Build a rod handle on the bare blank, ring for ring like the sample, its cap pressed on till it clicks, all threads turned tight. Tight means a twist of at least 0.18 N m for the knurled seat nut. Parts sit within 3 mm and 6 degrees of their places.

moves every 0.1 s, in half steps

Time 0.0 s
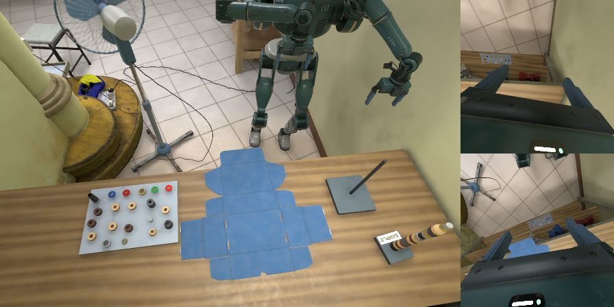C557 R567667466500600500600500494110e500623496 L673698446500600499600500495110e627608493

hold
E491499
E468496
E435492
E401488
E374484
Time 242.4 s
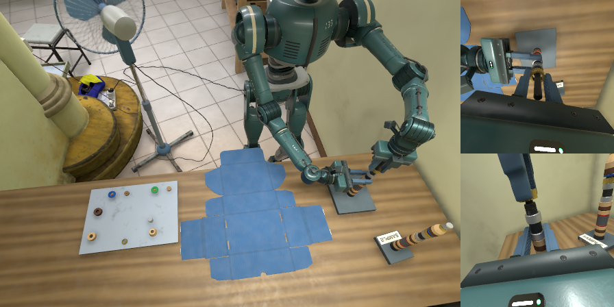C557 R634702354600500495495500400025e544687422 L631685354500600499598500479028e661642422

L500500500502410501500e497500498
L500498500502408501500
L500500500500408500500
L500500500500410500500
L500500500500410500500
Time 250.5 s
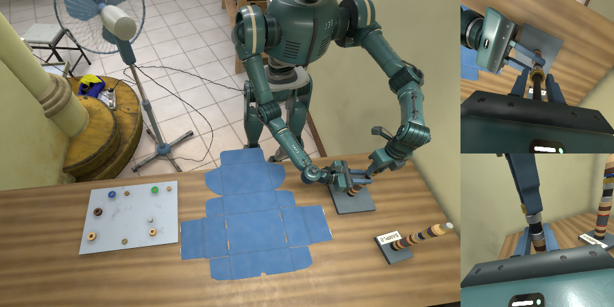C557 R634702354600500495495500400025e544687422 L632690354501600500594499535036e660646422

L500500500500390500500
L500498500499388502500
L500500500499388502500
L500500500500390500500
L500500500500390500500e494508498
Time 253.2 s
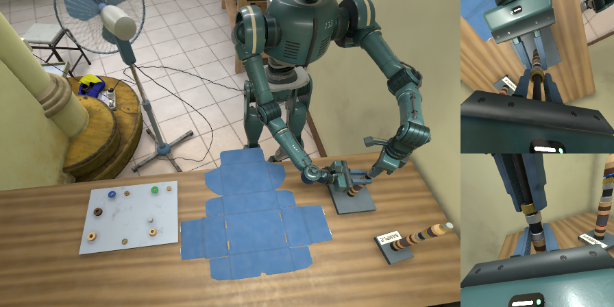C557 R634702354600500495495500400025e543687422 L632689354500600500563500577028e660648422

L500500500500610500500
L500500500500612500500
L500500500500612500500
L500500500500610500500
L500500500500610500500
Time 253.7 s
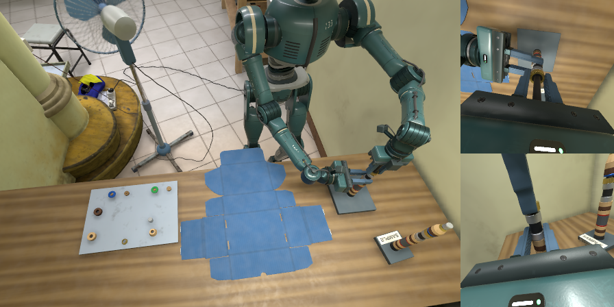C557 R634702354600500495495500400025e543687422 L632689354500600500599500488028e661645422

L498500499500610500500e504486501
L498500499500610500500
L500500500500610500500
L500500500500612500500
L500500500500612500500
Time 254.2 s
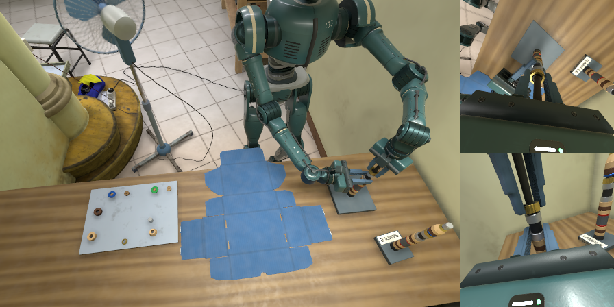C557 R634702354600500495495500400025e543687422 L632690354500600500543500410028e662643422

L498500499500610500500
L500500500500610500500
L500500500500612500500e503490499
L500500500500612500500
L500500500500610500500
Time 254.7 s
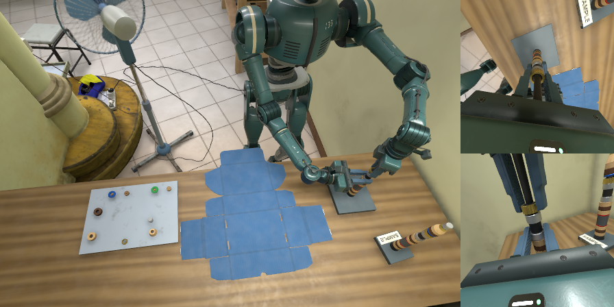C557 R634702354600500495495500400025e543687422 L632690354500600500447500415028e663641422

L500500500500610500500
L500500500500610500500
L500500500500610500500e501490498
L500500500500604500500
L500500500500566500500
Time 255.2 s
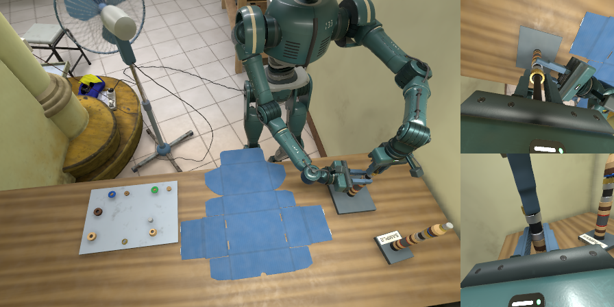C557 R634702354600500495495500400025e543687422 L632690354500600500400500497028e663640422

L500500500500526500500
hold
hold
L500500500500500500510
L500500500500500500508
